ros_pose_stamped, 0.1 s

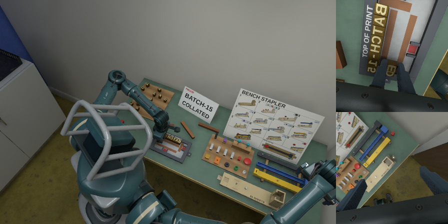R 530 -517 384, 29 -5 -96, -20 -98 -1, 110. L 365 120 43, 0 0 -100, -92 -40 0, 21. Base. Camera -37 -395 1203, 38 45 -81, 76 -65 1
right_pose: {position: {x: 0.5305, y: -0.5169, z: 0.3839}, orientation: {x: 0.984, y: -0.100, z: 0.147, w: 0.012}}
right_gripper: {position: 0.1100}
left_pose: {position: {x: 0.3647, y: 0.1200, z: 0.0432}, orientation: {x: 0.837, y: -0.547, z: 0.002, w: 0.001}}
left_gripper: {position: 0.0210}
base: {forward: 0.0000, left: 0.0000, turn_left: 0.000}

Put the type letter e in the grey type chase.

right_pose: {position: {x: 0.5306, y: -0.5173, z: 0.3836}, orientation: {x: 0.984, y: -0.100, z: 0.147, w: 0.012}}
left_pose: {position: {x: 0.3638, y: 0.1221, z: 0.0341}, orientation: {x: 0.837, y: -0.547, z: 0.002, w: 0.001}}
left_gripper: {position: 0.0000}
base: {forward: -0.0001, left: 0.0002, turn_left: 0.000}
